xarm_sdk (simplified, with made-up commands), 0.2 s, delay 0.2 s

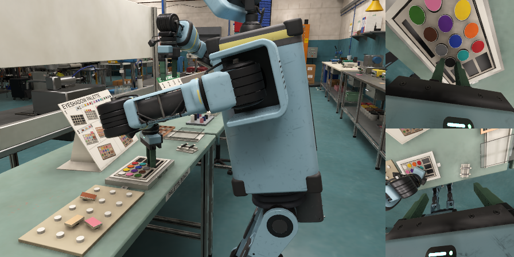R 389 -187 356, 0 0 -100, 0 -100 0, 110. L 398 -11 38, 0 -1 -100, 71 -70 1, 25. Base. Camera -89 964 467, 30 -92 -26, -95 -31 0
right.set_servo_cartesian([388.9, -187.4, 356.0, 179.8, -0.1, 0.0])
right.set_gripper_position(850)
left.set_servo_cartesian([398.4, -11.4, 38.1, 179.6, 0.2, 45.3])
left.set_gripper_position(192)
base.move(0.0, 0.0, 0.0)

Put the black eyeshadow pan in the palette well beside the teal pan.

right.set_servo_cartesian([388.9, -187.3, 356.2, 179.8, -0.1, 0.0])
left.set_servo_cartesian([398.0, -11.2, 39.6, 179.6, 0.3, 45.3])
left.set_gripper_position(308)
base.move(-0.1, 0.0, 0.0)
